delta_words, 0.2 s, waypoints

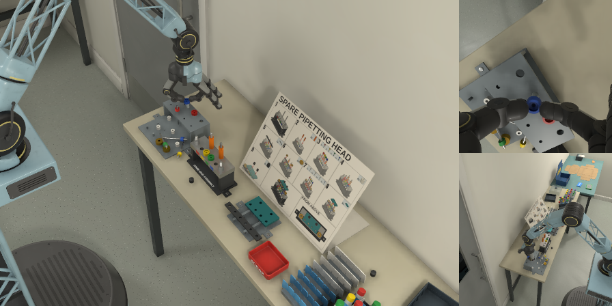R -142 1411 1595, 0 100 0, 100 0 1, 13, tips 0 -21 158, 30 109 170, 0 15 159, -30 109 169. Base. Camera 1509, 0 72 69, 100 0 0

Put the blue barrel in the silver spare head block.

R up 79 near 1 tipaway 0 close 13t500516491i500493504m500480489r500489507
